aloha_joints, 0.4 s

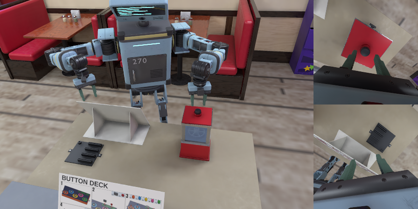R joints 92 80 -69 124 92 -91 19, 375 -372 348, 15 8 -99, 41 -91 -1, 60. L joints 103 32 -84 76 89 -97 -142, 559 214 339, 0 0 -100, 11 99 0, 52. Torso joints 499. Base. Camera 1537 -127 1074, -81 10 -58, 15 99 -5
[1.805, 0.563, -1.468, 1.330, 1.561, -1.686, -2.482, 0.47, 1.606, 1.402, -1.207, 2.166, 1.602, -1.581, 0.335, 0.55, 0.499, 0.000, 0.000, 0.000]

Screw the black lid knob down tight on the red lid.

[1.786, 0.718, -1.444, 1.664, 1.586, -1.700, -2.300, 0.47, 1.605, 1.402, -1.208, 2.166, 1.602, -1.581, 0.334, 0.55, 0.499, 0.000, 0.000, 0.000]
